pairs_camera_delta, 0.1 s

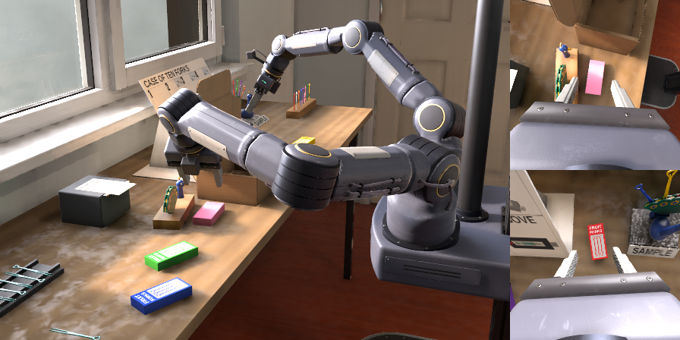R -10 -211 2052, -48 79 37, 19 -32 93, 66. L -114 21 1353, 11 59 80, 98 6 -18, 63. Base. Camera 553, -1 -95 -32

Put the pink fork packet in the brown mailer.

R: rotation rx=-0.1 ry=+0.0 rz=+0.0 | L: position x=+1 y=+6 z=+6 rotation rx=-0.8 ry=+3.1 rz=+0.7 | base forward=+0 left=+0 turn_left=+0.0
